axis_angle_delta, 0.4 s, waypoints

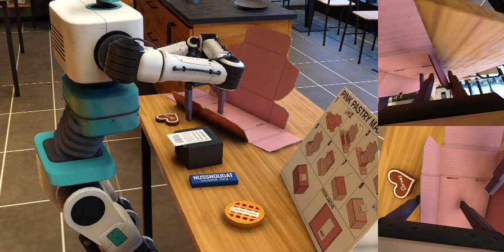R 433 66 816, -1 0 -100, 99 13 -1, 127. L 570 154 837, 17 -83 -53, 98 19 1, 45. Base. Camera -294 -1344 1511, 39 82 -43, 91 -42 1

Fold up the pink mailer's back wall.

right position: 0.0 -0.2 0.6; rotation: -0.15 0.99 0.04 2.1; gripper: 12.8
left position: 0.1 0.0 -0.1; rotation: -0.74 0.67 0.10 0.5; gripper: 0.0
base: 0.0 0.0 0.0
